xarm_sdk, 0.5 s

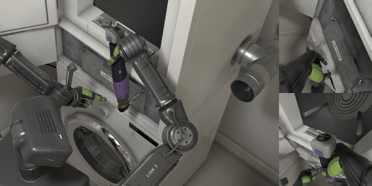R 510 53 428, -13 44 -89, 99 -1 -15, 33, tips 16 19 124, 21 66 125, 4 69 125, -12 70 121, -28 90 109. L 477 88 219, 58 -69 -44, -38 -70 60, 14, tips 15 -26 125, 16 -68 126, 7 -43 74, -10 -40 66, -22 -39 60. Base. Camera -388 -498 1583, 56 28 -78, 53 -85 8
right.set_servo_cartesian([509.8, 52.7, 428.3, -170.3, -25.9, 85.0])
right.set_gripper_position(294)
right.move_thumb(15.7, 19.2, 124.2)
right.move_index(20.7, 66.0, 125.2)
right.move_middle(4.4, 68.8, 125.5)
right.move_ring(-12.4, 70.3, 120.9)
right.move_little(-27.6, 90.2, 108.9)
left.set_servo_cartesian([476.8, 88.2, 219.5, 126.4, -42.0, 13.7])
left.set_gripper_position(127)
left.move_thumb(15.1, -26.1, 124.6)
left.move_index(15.7, -67.7, 126.0)
left.move_middle(6.6, -43.3, 74.1)
left.move_ring(-9.6, -39.8, 66.2)
left.move_little(-21.7, -39.1, 59.6)
base.move(0.0, 0.0, 0.0)

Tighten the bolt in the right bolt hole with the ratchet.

right.set_servo_cartesian([513.2, 51.5, 431.3, -170.5, -25.4, 85.1])
right.set_gripper_position(163)
right.move_thumb(15.6, 37.0, 120.2)
right.move_index(20.6, 64.7, 125.0)
right.move_middle(4.7, 58.2, 121.4)
right.move_ring(-11.9, 67.0, 120.3)
left.set_servo_cartesian([476.7, 88.2, 219.6, 126.4, -42.0, 13.7])
left.move_thumb(15.2, -25.5, 124.7)
left.move_index(15.6, -67.5, 126.0)
left.move_middle(6.1, -43.4, 74.0)
left.move_ring(-9.7, -40.4, 65.4)
left.move_little(-21.5, -39.2, 59.2)
